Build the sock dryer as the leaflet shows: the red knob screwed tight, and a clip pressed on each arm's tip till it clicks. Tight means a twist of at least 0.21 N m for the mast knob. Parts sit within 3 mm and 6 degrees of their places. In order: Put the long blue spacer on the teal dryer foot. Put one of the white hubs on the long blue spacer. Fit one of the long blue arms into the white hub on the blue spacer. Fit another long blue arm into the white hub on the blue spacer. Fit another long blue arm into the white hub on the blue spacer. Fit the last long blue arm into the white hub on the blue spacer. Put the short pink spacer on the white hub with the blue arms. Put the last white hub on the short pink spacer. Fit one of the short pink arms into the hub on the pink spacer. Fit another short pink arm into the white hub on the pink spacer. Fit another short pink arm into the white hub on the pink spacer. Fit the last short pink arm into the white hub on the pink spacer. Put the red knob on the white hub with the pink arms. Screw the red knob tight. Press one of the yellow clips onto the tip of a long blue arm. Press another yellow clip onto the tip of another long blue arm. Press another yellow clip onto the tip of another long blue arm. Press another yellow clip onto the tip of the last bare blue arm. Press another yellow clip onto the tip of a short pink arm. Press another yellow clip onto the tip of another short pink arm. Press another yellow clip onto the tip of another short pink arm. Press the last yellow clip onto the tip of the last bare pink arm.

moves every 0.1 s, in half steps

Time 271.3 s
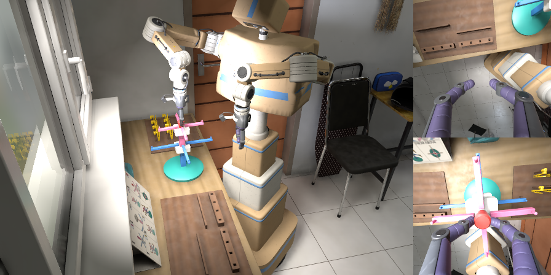C534 R469719605499600499497501600025t500480646i500521646e442620642 L533706541499600500489500599028t500522646i500478647e581618525

R501496501499614499500e497502503
R501496501499612499500
R501496501500614500500
R501496501500612500500
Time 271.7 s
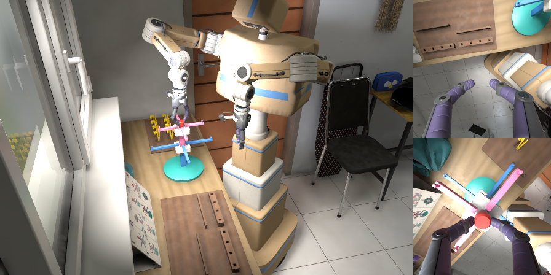C534 R468719604500600499570501571025t500480646i500521646e441622642 L533706542499600500489500599028t500522646i500478647e581618525

R500496503500612500500
R500496503499614499500e499504501
R501496504499612499500
R503496503500612500500
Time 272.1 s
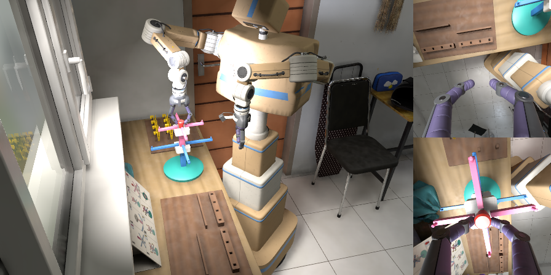C534 R468719604500600499600500497025t500480646i500521646e440623643 L533706542499600500489500599028t500522646i500478647e581617525

R503496503500612500500
R503496503500612500500e499506499
R503496503500612500500e501496499
R503496503500612500500
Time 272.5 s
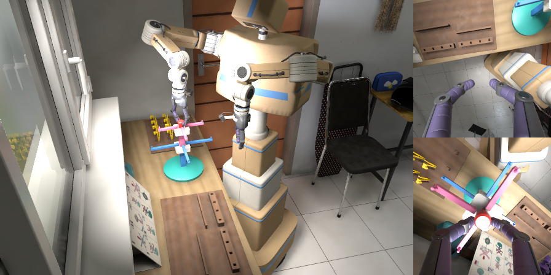C534 R468719605500600499567500425025t500480645i500521646e440624643 L533706542499600500489500599028t500522646i500478647e581618525

R504496504500612500500e500498500
R504496504499612499500
R504496501499612499500
R504496501500612500500
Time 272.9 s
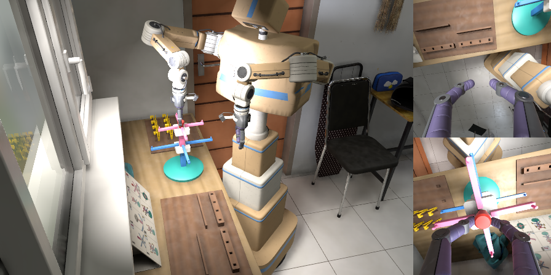C534 R468719605500600499492499400025t500480645i500521646e440625644 L533706542499600500489500599028t500522646i500478647e581618525

R504496501500596500500e500502497
R504496501500574500500
R504496501500546500500
R503496500500520500500t500530485i500458477
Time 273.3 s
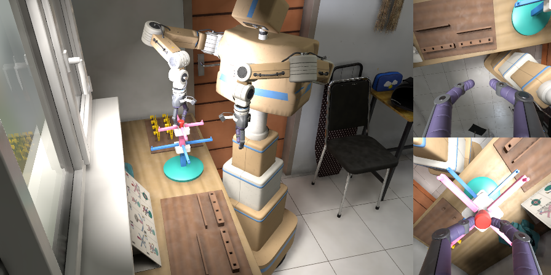C534 R468719605499600500448499414025t500480645i500521646e440625643 L533706542499600500489500599028t500522646i500478647e581618525

Rt500524489i500466483
Rt500518493i500474490
Rt500516494i500478491
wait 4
R504496499
hold
hold
R504494499t500513496i500482494
Rt500504499i500495499
Rt500499500i500501500
Rt500497500i500503500
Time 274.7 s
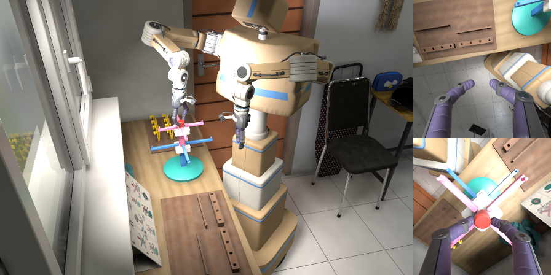C534 R468719605500600500448499414028t500478646i500523647e440625643 L533706542499600500489500599028t500522646i500478647e581618525

Rt500495500i500505500
R504496501500496500500t500493499i500507500
R503498503500478500500i500504500
R503498503500452500500t500497500i500502500
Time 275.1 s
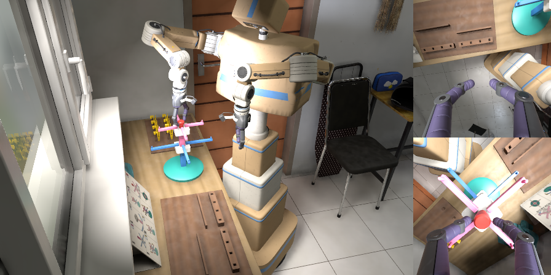C534 R468719605500600499454499411042t500471646i500529647e440625643 L533706542499600500489500599028t500522646i500478647e581618525

R501498501500424500500
R503498500500402500500e504492496
R503498500500392503500t500501500
R504496501500388503500
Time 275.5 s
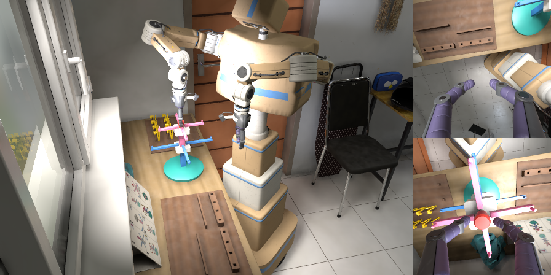C534 R468719605500600499516499401042t500470646i500529647e440624643 L533706542499600500489500599028t500522646i500478647e581618525

R503496503501386501500
R501498501500388500500e504492499
R503498500500386500500
R503496500501386501500
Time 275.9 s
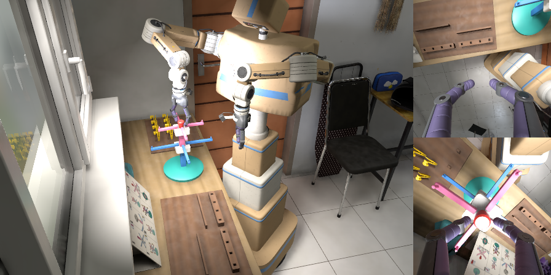C534 R468719605500600499583500445042t500471646i500529647e441622643 L533706542499600500489500599028t500522646i500478647e581618525

R503496500501386501500
R503498500501386501500
R504498501499386501500e506490497
R504496501499388501500
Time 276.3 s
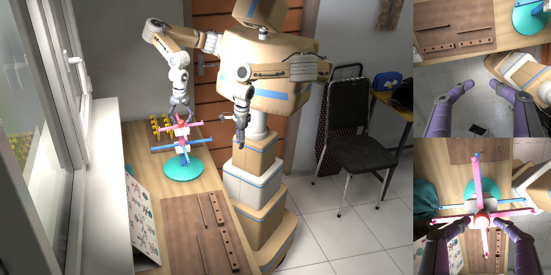C534 R468719605500600499597501523042t500471646i500529647e441621642 L533706542499600500489500599028t500522646i500478647e581618525

R503496500501388501500
R503496500501386501500
R501498501501386501500
R503498503500386500500e504492499
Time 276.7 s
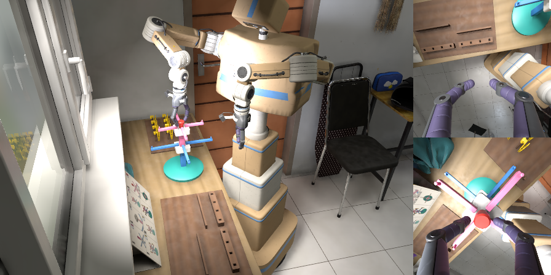C534 R468719605499600500551501586042t500471646i500529647e442620642 L533706542499600500489500599028t500522646i500478647e581618525

R504498501500386500500
R503496500499386501500
R503496500500386503500
R501498501501388501500e504492496
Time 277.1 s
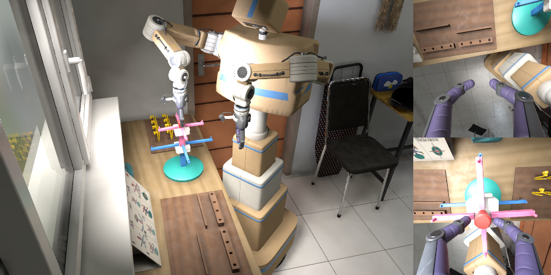C534 R468719605499600499473501596042t500471646i500529647e443619642 L533706542499600500489500599028t500522646i500478647e581618525

R503498503501386501500
R503496500500386500500
R504496501500388500500
R501498501500388500500e497508500
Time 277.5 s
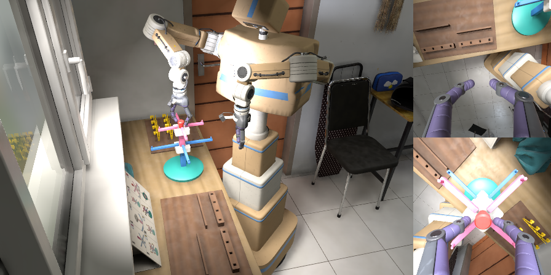C534 R469719605500600499411500545042t500471646i500529647e443618642 L533706542499600500489500599028t500522646i500478647e581618525

R501498501501388501500
R503498500501386501500
R503496500499388501500
R504496501500394500500
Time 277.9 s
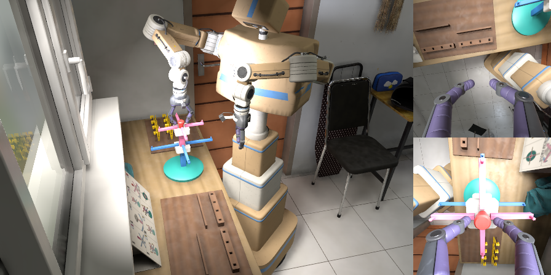C534 R468719604499600499406499467042t500471646i500529647e443618642 L533706542499600500489500599028t500522646i500478647e581618525

R503498503500420500500
R503498500500452500500e506492494
R508500500500468500500e534454478
R506498500500476500500e570416463
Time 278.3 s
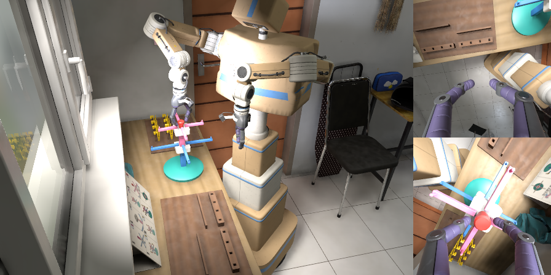C534 R469719604500600499428499430042t500471646i500529647e446614640 L533706542499600500489500599028t500522646i500478647e581618525

R500494503e560432475
R499492501500496500500e524476493
R500496503500500500500
hold
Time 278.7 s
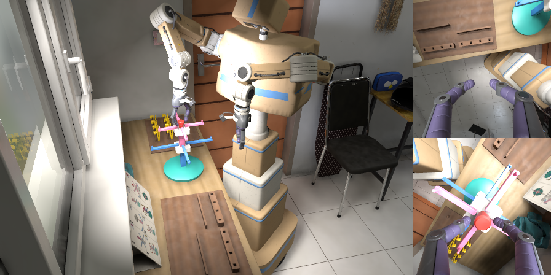C534 R469719605500600500433499426042t500471646i500529647e454605637 L533706542499600500489500599028t500522646i500478647e581618525

R501498501
hold
hold
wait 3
Rt500505500i500495500
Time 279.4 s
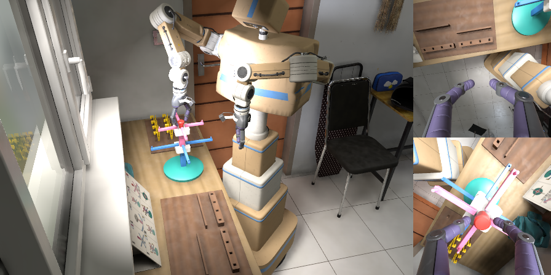C534 R469719605500600499433499426042t500471646i500529647e453605637 L533706542499600500489500599028t500522646i500478647e581618525

hold
Rt500505500i500495500
Rt500505500i500495500
Rt500505500i500495500
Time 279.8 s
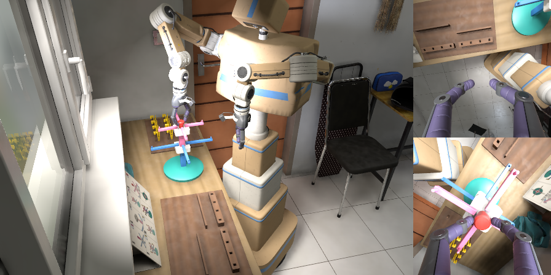C534 R469719605500600499432499426029t500477646i500523647e453605637 L533706542499600500489500599028t500522646i500478647e581618525

Rt500505500i500498500
Rt500508497i500488496
Rt500520491i500470486
Rt500531483i500456473
Rt500532483i500454472
R501496501500504500500t500532483i500454472
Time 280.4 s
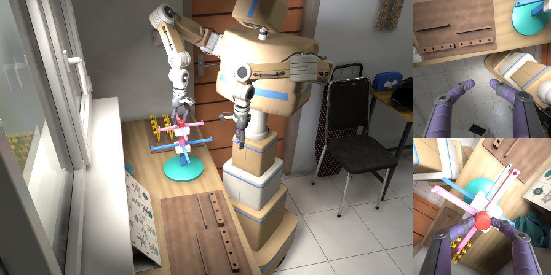C534 R469719605500600499432499426025t500480645i500521646e453605637 L533706542499600500489500599028t500522646i500478647e581618525

R501496501500524500500e484514507
R500496500500550500500e469532514
R500496500500580500500e454552519
R500496500499602501500e450564521
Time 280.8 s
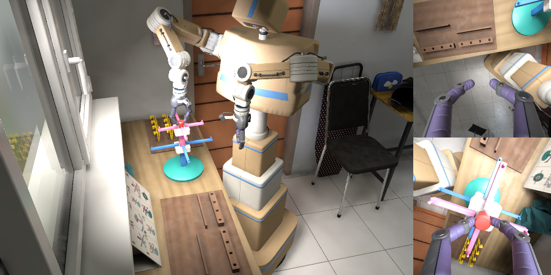C534 R469719604500600500412500452024t500480645i500521646e448611639 L533706542499600500489500599028t500522646i500478647e581618525

R500496500497612500500e463554516
R501496501499612499500
R501496501500614500500
R501496501500614500500
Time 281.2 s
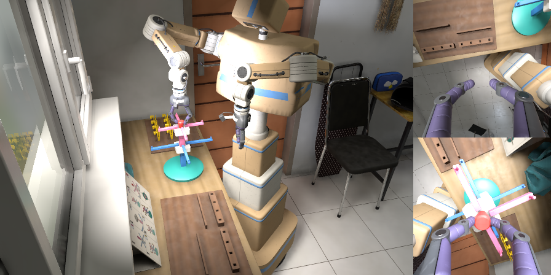C534 R468719604500600499405500530024t500480645i500521646e443619642 L533706542499600500489500599028t500522646i500478647e581618525

R500496503500614500500
R501496504499612499500e497506503
R503496503499612499500
R503496503500614500500
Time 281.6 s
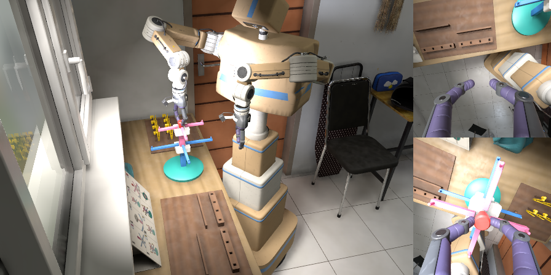C534 R468719604500600499457501590024t500480645i500521646e442620643 L533706542499600500489500599028t500522646i500478647e581618525

R503496503500612500500
R503496503500612500500e497504500
R504496504499612499500
R504496504499614499500
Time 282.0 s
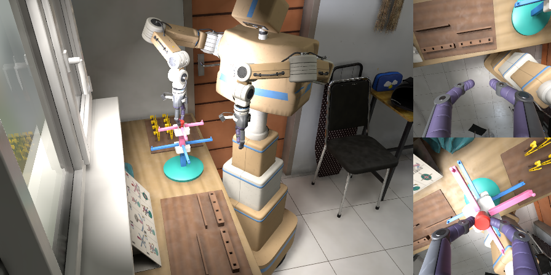C534 R468719605500600499535501594024t500480645i500521646e441622643 L533706542499600500489500599028t500522646i500478647e581618525

R506496503500612500500e499504499
R504496501500612500500
R504496501500612500500
R504496501499614499500
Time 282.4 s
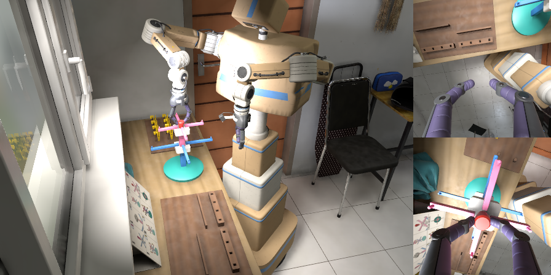C534 R468719605500600499592501538024t500480645i500521646e440623643 L533706542499600500489500599028t500522646i500478647e581618525

R506496500499612499500e500504497
R506496500500614500500
R506496500500612500500
R506496500500612500500e503496497
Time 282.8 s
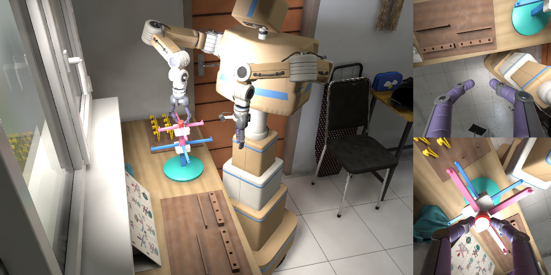C534 R468719605500600499592500460024t500480645i500521646e440625643 L533706542499600500489500599028t500522646i500478647e581618525

R504496499499614499500
R504496499500612500500
R504496499500614500500e499506496
R504496499500614500500
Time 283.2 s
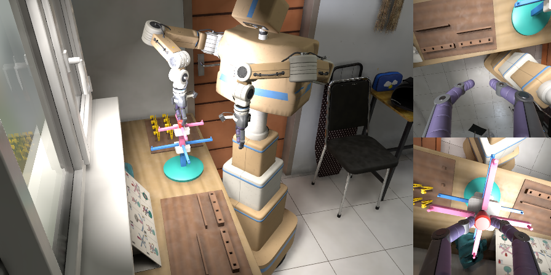C534 R469719605500600500533500406024t500480645i500521646e440625643 L533706542499600500489500599028t500522646i500478647e581618525

R501496499497610500500
R501496499497606500500e499504501
R501496499500586500500
R501496499500562500500
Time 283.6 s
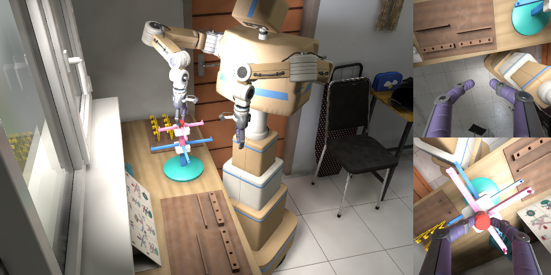C534 R469719605500600499463499407024t500480645i500521646e440625643 L533706542499600500489500599028t500522646i500478647e581618525

R503496500500532500500
hold
R501496501500502500500
hold
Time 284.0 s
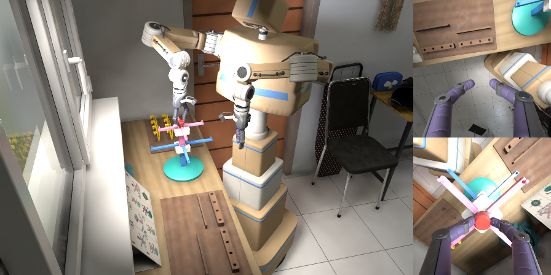C534 R469719605500600500449500414024t500480645i500521646e440626643 L533706542499600500489500599028t500522646i500478647e581618525

hold
R501494501t500523489i500466483
Rt500507498i500489497
Rt500499500i500501500
Rt500497500i500503500
Rt500495500i500505500
R503496500499496501500t500493500i500507500
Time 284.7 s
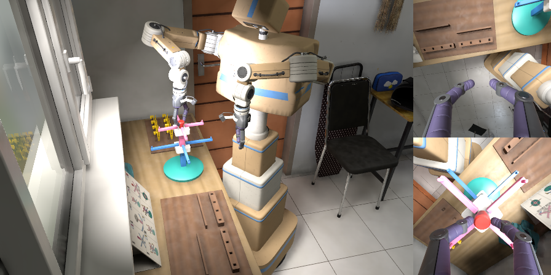C534 R468719605500600500450500414032t500476646i500524646e440626643 L533706542499600500489500599028t500522646i500478647e581618525

R503498500499476501500i500505500
R504498501500452500500t500497500
R503500503500424500500e503498497
R501498501501402501500
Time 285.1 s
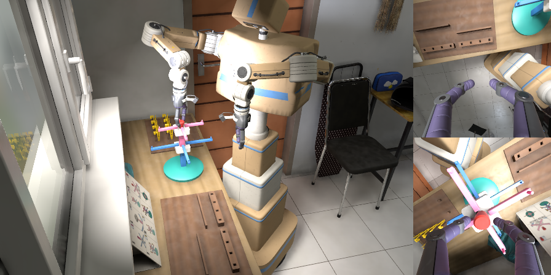C534 R469719605500600499479499402042t500470646i500529646e440625643 L533706542499600500489500599028t500522646i500478647e581618525

R501498501501390501500
R504498501501388501500e504494496
R504498501500388500500
R503496500501388501500
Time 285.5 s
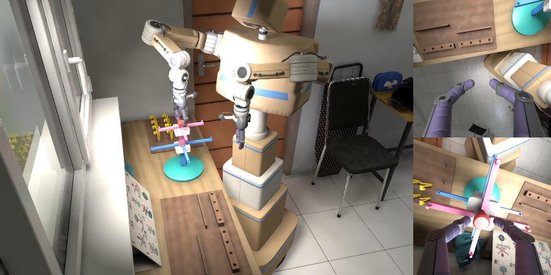C534 R469719605500600499556499417042t500470646i500529646e440624643 L533706542499600500489500599028t500522646i500478647e581618525

R501496501501390501500e504492496
R501496501501390501500
R503498500500388500500
R501498501500388500500e503496497
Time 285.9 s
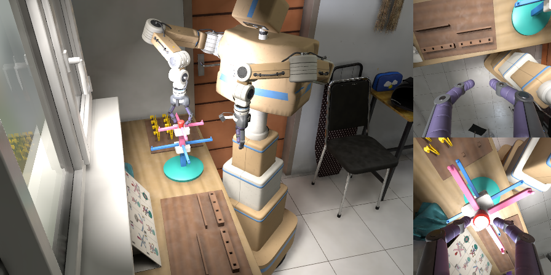C534 R468719604500600499599500483042t500470646i500529646e441623642 L533706542499600500489500599028t500522646i500478647e581618525

R503498503500388503500
R504496501500388503500
R503496500500388500500e504492499
R501496501500386500500
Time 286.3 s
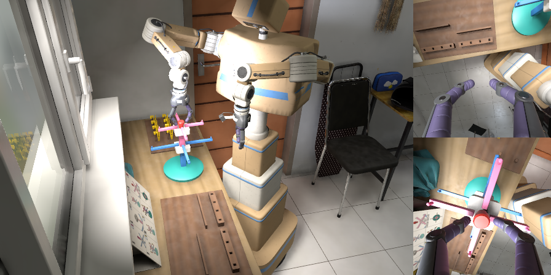C534 R469719605500600499581501559042t500470646i500529646e441621642 L533706542499600500489500599028t500522646i500478647e581618525

R501498501501386501500
R501498501500388503500
R503498500501386501500e504492496
R503496503500386500500
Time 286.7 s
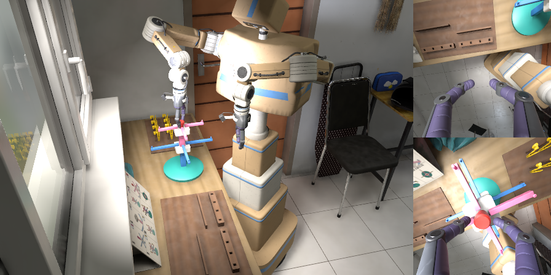C534 R468719605499600499512501599042t500470646i500529646e442620642 L533706542499600500489500599028t500522646i500478647e581618525

R501496501500388500500
R501498501500388500500e504494496
R503498500500386503500
R504496501500388503500
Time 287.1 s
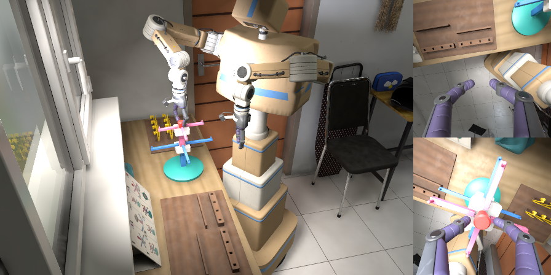C534 R468719605499600499436500577042t500470646i500529646e443618641 L533706542499600500489500599028t500522646i500478647e581617525

R504496501500386500500
R501498501500386500500e494512503
R501498501500386500500
R501498501501388501500
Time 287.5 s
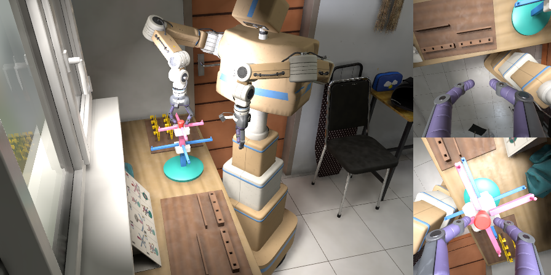C534 R468719605500600499400500506042t500470646i500529646e442619642 L533706542499600500489500599028t500522646i500478647e581618525

R501496501501390501500
R503496500501396501500
R503496500500422500500
R501498501500452500500e506490497
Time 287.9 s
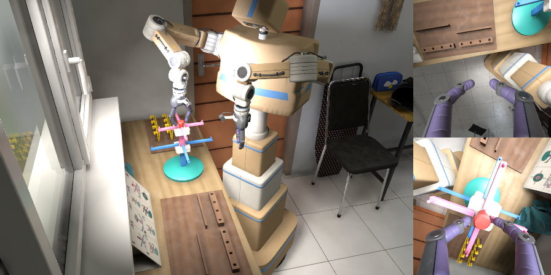C534 R468719605500600500420499440042t500470646i500529646e443619642 L533706542499600500489500599028t500522646i500478647e581618525

R508500500500468500500e531456481
R507498502500476500500e571414464
R500494503500488500500e563428473
hold
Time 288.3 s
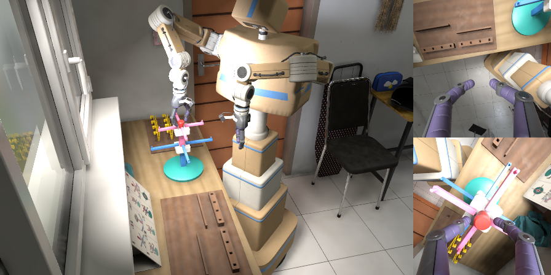C534 R468719605499600500432499427042t500470646i500529646e453606637 L533706541499600500489500599028t500522646i500478647e581618525

R500496503499500499500
hold
R501498501
hold
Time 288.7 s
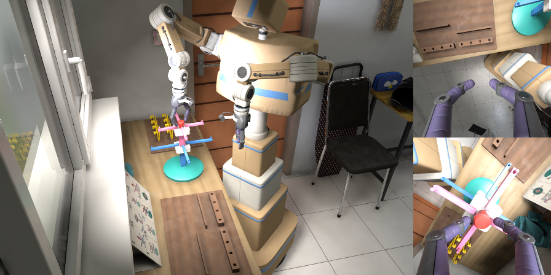C534 R468719605500600499432499427042t500470646i500529646e453605637 L533706542499600500489500599028t500522646i500478647e581618525

hold
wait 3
Rt500505500i500495500
hold
Rt500505500
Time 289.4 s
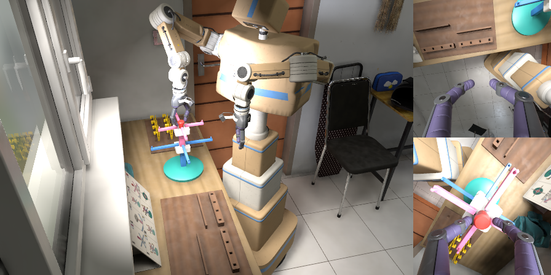C534 R468719605500600499432499427035t500474646i500526646e453605637 L533706542499600500489500599028t500522646i500478647e581618525

Rt500505500i500496500
Rt500505500i500496500
Rt500501500i500496500
R501498501500502500500t500506498i500492498
R501498501500512500500t500519492i500474489e494508500
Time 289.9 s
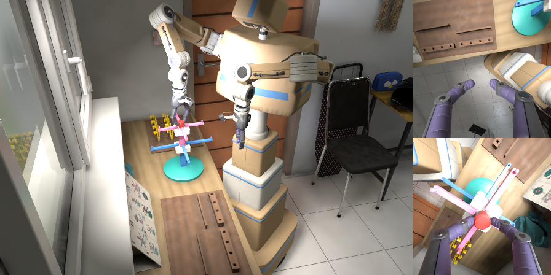C534 R468719605500600499431499427028t500478646i500522646e453605637 L533706542499600500489500599028t500522646i500478647e581618525

R501498501500526500500t500530485i500459477e483518505
R501498501500542500500t500533483i500456473e472532511
R501496501499556501500i500456473e464544515
R501496501499562501500e464548515
